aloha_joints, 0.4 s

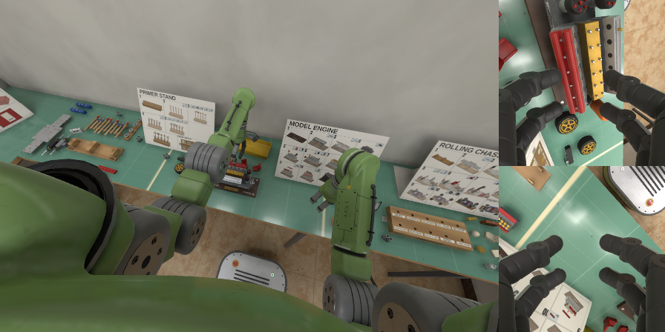R joints -2 -46 89 66 125 141 -8, 403 -189 191, -1 0 -100, -71 71 0, 33, tips 19 -25 146, 18 24 147, -18 25 146, -18 -25 147. L joints -2 24 51 15 63 -155 57, 520 201 165, -43 7 -90, -88 17 44, 37, tips 19 27 146, 18 -27 146, -18 -27 146, -18 26 146. Torso joints 805. Base. Camera 102 18 837, 50 13 -86, 26 -97 0
[-0.029, 0.420, 0.892, 0.257, 1.092, -2.714, 0.987, 0.30, 0.019, 0.027, 0.146, 0.018, -0.027, 0.146, -0.018, -0.027, 0.146, -0.018, 0.026, 0.146, -0.029, -0.804, 1.556, 1.154, 2.181, 2.464, -0.142, 0.26, 0.019, -0.025, 0.146, 0.018, 0.024, 0.147, -0.018, 0.025, 0.146, -0.018, -0.025, 0.147, 0.805, 0.000, 0.000, 0.000]

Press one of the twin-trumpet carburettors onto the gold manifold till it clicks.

[-0.101, -0.107, 1.224, 0.703, 1.093, -2.832, 0.585, 0.30, 0.019, 0.027, 0.146, 0.018, -0.027, 0.146, -0.018, -0.027, 0.146, -0.018, 0.027, 0.146, -0.030, -0.795, 1.547, 1.152, 2.185, 2.457, -0.137, 0.26, 0.019, -0.025, 0.146, 0.018, 0.025, 0.146, -0.018, 0.025, 0.146, -0.018, -0.024, 0.147, 0.807, 0.000, 0.000, 0.000]
